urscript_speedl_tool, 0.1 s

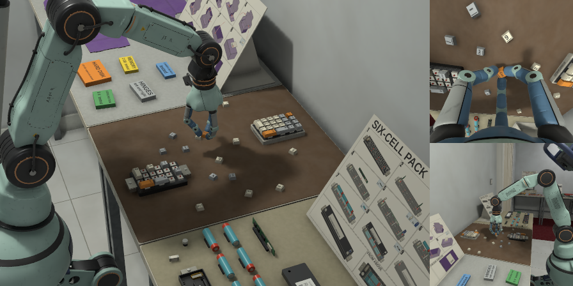R -18 1136 1542, 2 100 0, 100 -2 3, 13, tips 0 -15 147, 11 7 146, -13 8 147. Base. Camera 1199, 0 61 80, 100 -1 0

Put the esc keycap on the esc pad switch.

speedl(in_tool([-0.205, -0.149, 0.005, -0.01, -0.01, 1.47]), a=5)
rq_move(255)
set_thumb([0.000, 0.000, 0.000])
set_index([0.000, 0.000, 0.000])
set_middle([0.000, 0.000, 0.000])
set_base([0.000, 0.000, 0.00])
